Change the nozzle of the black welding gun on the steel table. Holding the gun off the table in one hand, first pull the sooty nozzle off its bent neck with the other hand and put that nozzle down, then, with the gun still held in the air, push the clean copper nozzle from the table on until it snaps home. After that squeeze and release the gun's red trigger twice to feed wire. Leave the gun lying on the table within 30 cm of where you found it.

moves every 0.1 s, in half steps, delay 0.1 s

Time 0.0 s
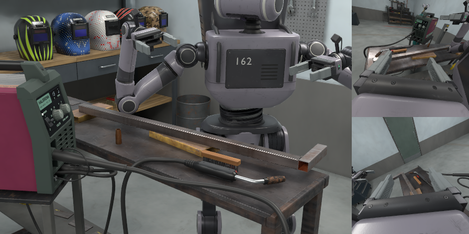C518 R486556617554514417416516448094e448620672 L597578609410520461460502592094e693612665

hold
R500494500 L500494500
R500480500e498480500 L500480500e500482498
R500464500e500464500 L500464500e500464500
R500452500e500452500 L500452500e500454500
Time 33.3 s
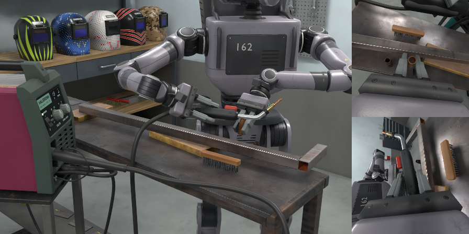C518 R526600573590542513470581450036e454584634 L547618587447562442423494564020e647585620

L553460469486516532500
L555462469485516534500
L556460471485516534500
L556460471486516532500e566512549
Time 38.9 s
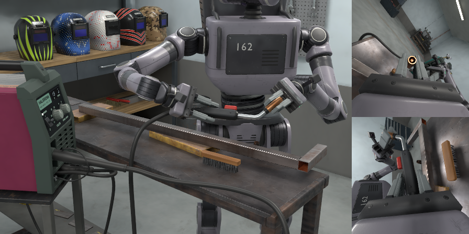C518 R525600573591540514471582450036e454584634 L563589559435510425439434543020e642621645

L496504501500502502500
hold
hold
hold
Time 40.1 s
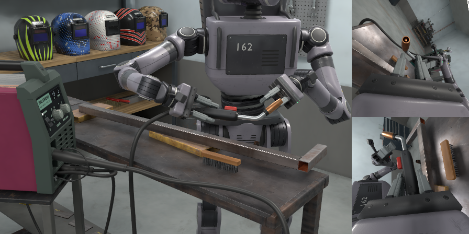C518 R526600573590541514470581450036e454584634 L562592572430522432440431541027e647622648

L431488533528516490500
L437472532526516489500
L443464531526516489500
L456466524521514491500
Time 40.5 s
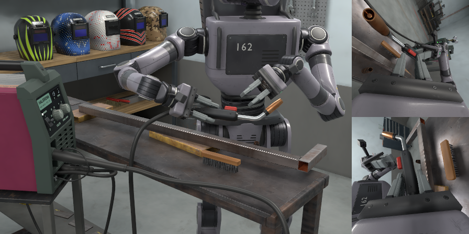C518 R526600573590542514470581450036e454584634 L548589579425539446438429534027e637616638

L471474518515510494500
L487486510
hold
L500498502500500500500
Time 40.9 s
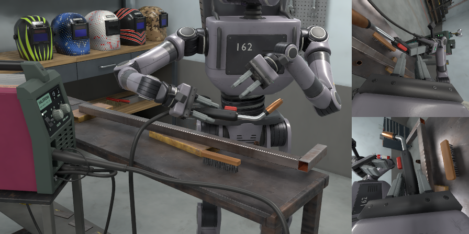C518 R525600573590542514470581450036e454584634 L542585582424547455437429531027e630609631

hold
L502498500500500500473
L497506496
L489514490500498502500
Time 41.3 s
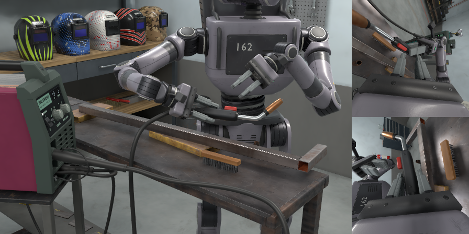C518 R525600573590541514470581450036e454584634 L542585582424547455437429531027e630609631

L482518487
L482518485498498502500
L484520484
L486520486500498502500
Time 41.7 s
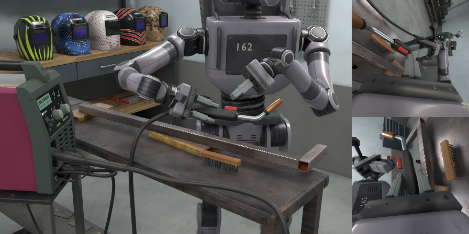C518 R525600573590541514470581450036e454584634 L538589578424546454437428531000e628610632

L486520484
L488520484
L492520485
L496518487
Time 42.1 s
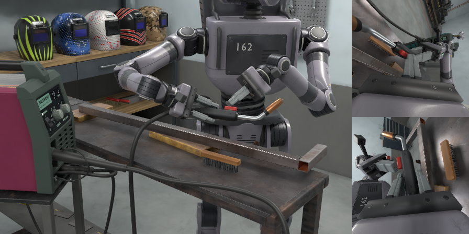C518 R525600573590542514470581450036e454584634 L535593575424546453438428530000e626610632

L497512492500498500500
L500506498
L505492509
L510478519
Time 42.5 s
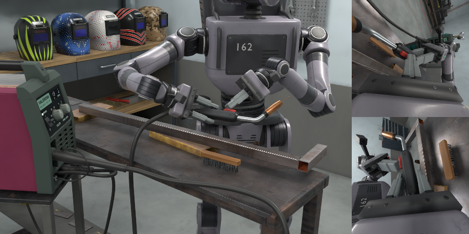C518 R525601573590542513469581450036e454584634 L535595574424545453438428530000e626611633

L510478519
hold
L500502498
L497510490
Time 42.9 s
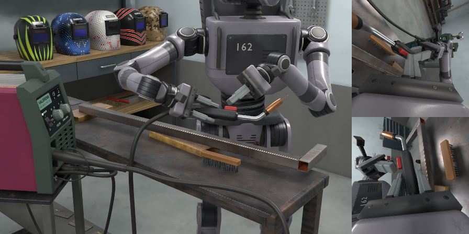C518 R525600573590541514470581450036e454584634 L536592576425546453437428530000e626610633

L494516487
L493516489
L497512494
hold
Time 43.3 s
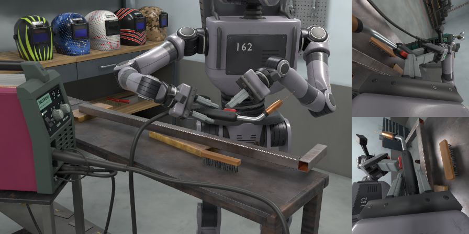C518 R525601573590542513469581450036e454584634 L535595573425545453438428530000e626610633

L503494506
L506484515
L509474521
L511470526
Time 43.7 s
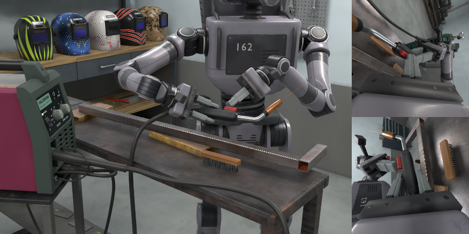C518 R525600573590542513470581450036e454584634 L535593575425546453437428530000e626610633

L510476519
hold
hold
hold
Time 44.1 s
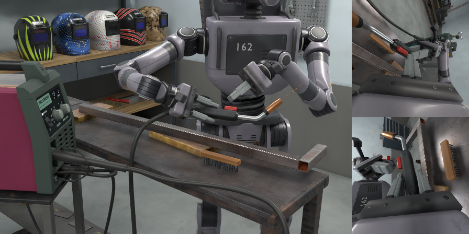C518 R525600573590541514470581450036e454584634 L537589578425546453437428530000e627610632

R502506488495508507500 L524484517500500500540
R499514476484510514500 L544470530
R501520466476512517500 L548468531
R497522461471510518500 L535478523
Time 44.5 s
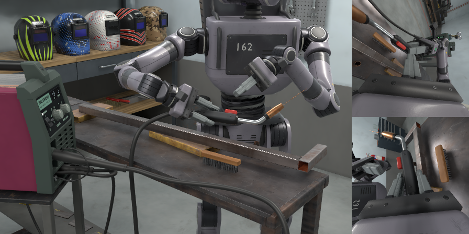C518 R525602570587548508464574444036e454583633 L543585582425546452437428529000e630610632

R494522457469510520500 L518488513
R496522457469508520500
R495522459469508520500 L502498502
R495520459467506520500
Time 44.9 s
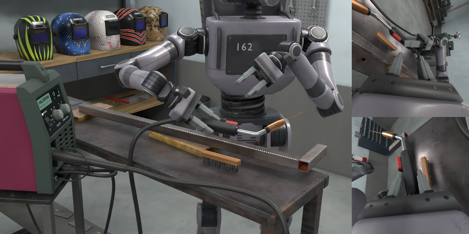C518 R524608561580560492452554431036e455582633 L546583584425546453437428529040e633610632

R494518457467506522500
R494518457467506522500
R494518457465504524500
R493522459467504524500
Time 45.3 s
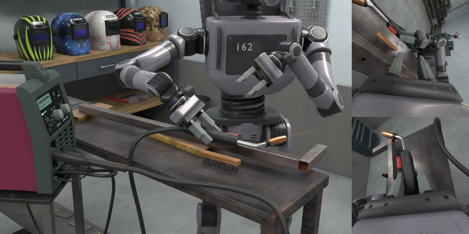C518 R523612552570566473443529423036e455582632 L546583584425546453437428529040e633610632

R493540465471504520500
R494564473478502515500
R496578485487500508500
R499576496
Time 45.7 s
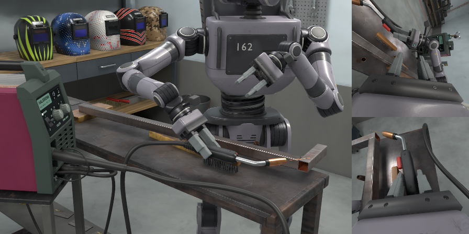C518 R522623545561568459439508421036e457585632 L546583584425546453437428529040e633610632

R500558502
R500538502498500502514
R500514500498500502500
hold
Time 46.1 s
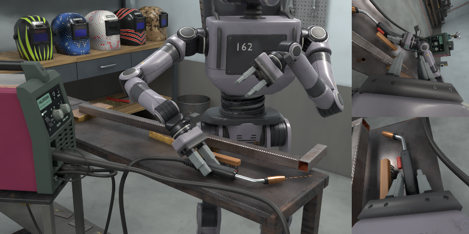C518 R522635544561567458439506421036e459590633 L546583584425546453437428529040e633610632

R498500502
R495502505
R487484510
R473462519
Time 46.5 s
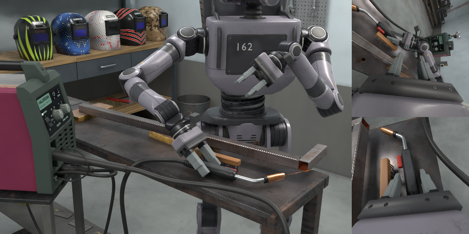C518 R522634545560568458439506421050e458590633 L546583584425546453437428530040e633610632

R465440524
R464428525
R469424520
R476430517
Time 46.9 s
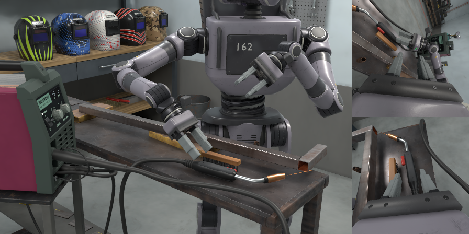C518 R515621550560568458439505421050e452585637 L546583584425546453437428530040e633610632

R482446512
R489464509
R496484503
hold
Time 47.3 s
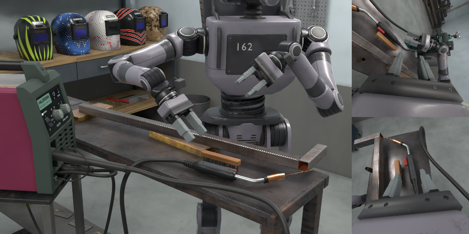C518 R511611552560568458439506421050e448580640 L546583584425546453437428530040e633610632

hold
R500500500
hold
hold
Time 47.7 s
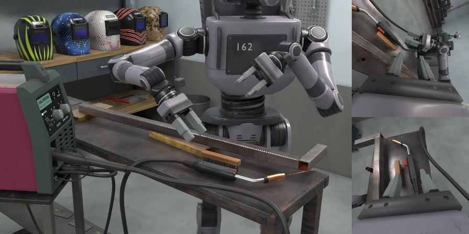C518 R511611552560568458439506421050e448580640 L546583584425546453437428530040e633610632

hold
hold
hold
hold
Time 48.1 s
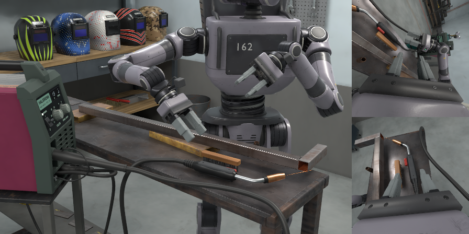C518 R511611552560568458439506421050e448580640 L546583584425546453437428530040e633610632

hold
hold
hold
hold
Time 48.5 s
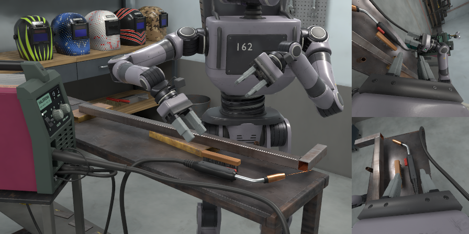C518 R511611552560568458439506421050e448580640 L546583584425546453437428530040e633610632

hold
hold
hold
hold
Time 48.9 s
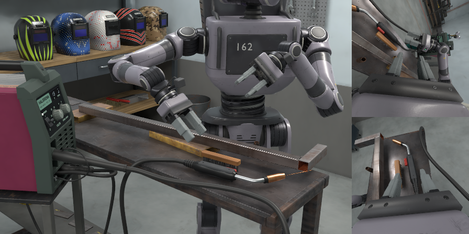C518 R511611552560568458439506421050e448580640 L546583584425546453437428530040e633610632

done
